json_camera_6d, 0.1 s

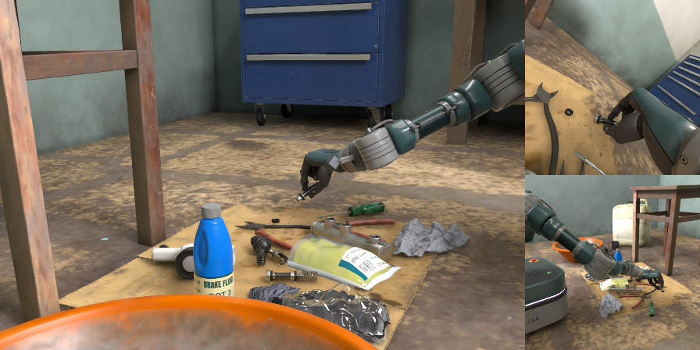R 110 33 1314, -26 76 60, -59 -62 52, 1, tips 17 36 125, 16 59 125, 6 44 65, -10 42 57, -22 41 52. Camera 424, -2 -97 -24
{"arm": {"position": [0.110, 0.033, 1.314], "rotation": [-0.762, 0.218, -0.610, -0.593, -0.615, 0.520], "gripper": 0.001, "thumb": [0.017, 0.036, 0.125], "index": [0.016, 0.059, 0.125], "middle": [0.006, 0.044, 0.065], "ring": [-0.010, 0.042, 0.057], "little": [-0.022, 0.041, 0.052]}}

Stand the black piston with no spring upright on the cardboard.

{"arm": {"position": [0.109, 0.026, 1.312], "rotation": [-0.672, 0.363, -0.646, -0.702, -0.590, 0.398], "gripper": 0.000, "thumb": [0.018, 0.043, 0.122], "index": [0.017, 0.052, 0.123], "middle": [0.006, 0.044, 0.065], "ring": [-0.011, 0.042, 0.057], "little": [-0.021, 0.041, 0.052]}}
